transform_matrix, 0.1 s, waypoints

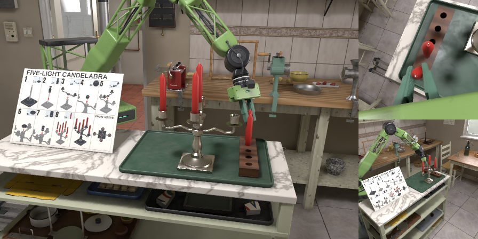R 931 237 108, 45 -12 -89, -26 -97 0, 19. Base. Camera 1585 -669 511, -71 61 -34, 65 76 1
matrix: 0.855 -0.256 0.451 0.931 -0.227 -0.967 -0.117 0.237 0.466 -0.002 -0.885 0.108; gripper: 0.019
base: 0.000 0.000 0.000

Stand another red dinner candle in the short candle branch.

matrix: 0.854 -0.261 0.450 0.924 -0.230 -0.965 -0.124 0.229 0.467 0.003 -0.884 0.188; gripper: 0.014
